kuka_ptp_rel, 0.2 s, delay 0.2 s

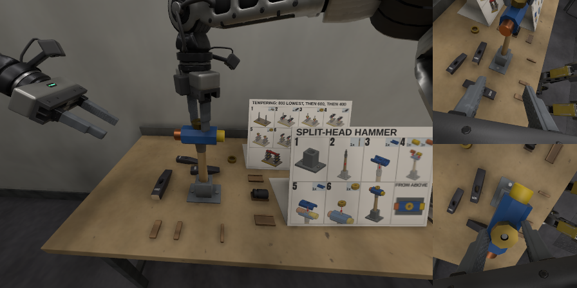R joints 133 12 -119 78 -45 84 120, 461 -46 295, 0 0 -100, -92 -39 0, 48. L joints 75 44 -41 85 113 -100 133, 473 171 302, -5 -71 -70, -100 6 0, 55. Torso joints 331. Base. Head -12 35. Camera 126 -18 461, 80 -17 -57, -21 -98 0

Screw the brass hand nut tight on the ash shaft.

R: PTP_REL {A1 -1.36, A2 0.59, A3 2.14, A4 -0.03, A5 -1.77, A6 1.21, A7 -10.99}
R: GRIP(7.7)
